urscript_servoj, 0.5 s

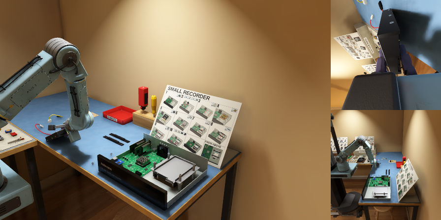R joints 11 49 17 122 67 55 -92, 485 182 86, 1 86 -50, 0 -50 -86, 26. Torso joints 538. Base. Camera -117 -935 656, 72 58 -37, 63 -78 2
servoj([0.2004, 0.8610, 0.3012, 2.1269, 1.1662, 0.9672, -1.6018])
rq_move(164)
set_torso([0.538])
set_base([0.000, 0.000, 0.0000])

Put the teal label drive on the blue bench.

servoj([0.1906, 0.8517, 0.2975, 2.1290, 1.1746, 0.9546, -1.5965])
rq_move(41)
